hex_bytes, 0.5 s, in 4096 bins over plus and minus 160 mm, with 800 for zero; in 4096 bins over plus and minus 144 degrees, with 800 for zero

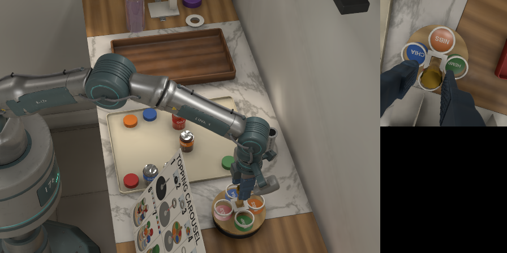R 186 1443 984, -1 100 -1, 26 -1 -97, 38. Base. Camera 1589, 2 76 65, 100 -3 0

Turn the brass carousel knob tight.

8BE78F7F67F780648B933800800800
